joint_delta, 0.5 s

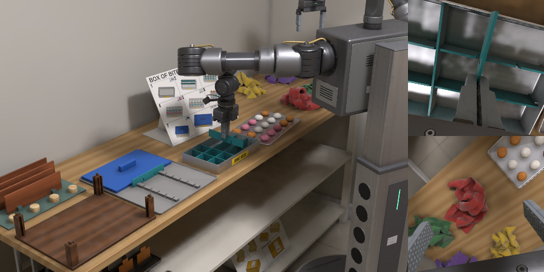R joints 133 6 -125 77 -73 48 154, 569 -129 411, 0 0 -100, 0 100 0, 110. L joints 90 64 -111 127 -73 -14 -3, 378 394 78, 3 2 -100, 44 -90 0, 2. Torso joints 758. Camera -1438 1388 991, 82 -41 -41, -45 -89 -1

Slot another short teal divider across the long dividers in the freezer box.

L484501496505511475501498
